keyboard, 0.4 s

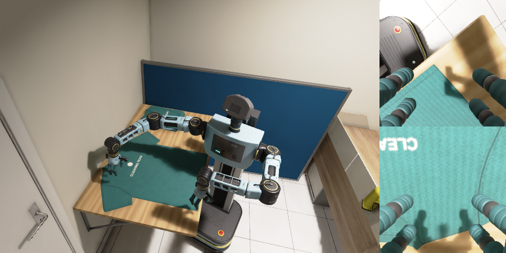R -379 1161 972, -1 100 1, -19 0 -98, 59, tips 19 -38 131, 19 38 131, -19 38 131, -19 -38 131. L 146 1111 732, 0 100 0, -77 0 -64, 59, tips 19 38 131, 19 -38 131, -19 -38 131, -19 38 131. Base. Camera 1259, 5 62 78, 100 -8 0

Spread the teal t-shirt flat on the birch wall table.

R> a26 f16 w5 L> f23 w48 q13
